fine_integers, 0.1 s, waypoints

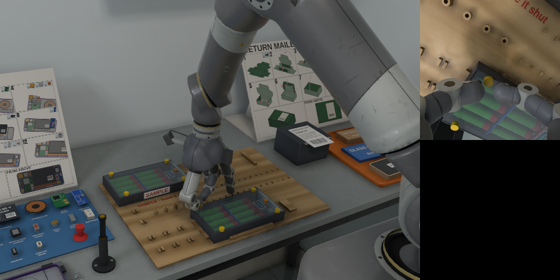R 554 99 52, -1 1 -100, 53 -85 -1, 9, tips 0 -18 158, 30 95 176, 0 14 160, -30 97 176. Camera -261 594 720, 75 -47 -47, -49 -87 7
55365,9927,5172,-30087,-8651,130,874,0,-1824,15774,3034,9511,17584,0,1380,15958,-3034,9669,17586

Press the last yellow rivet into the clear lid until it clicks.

54121,9675,10840,-30131,-8672,105,5127,0,-4036,16372,3034,11788,16232,0,3869,16651,-3034,11571,16440
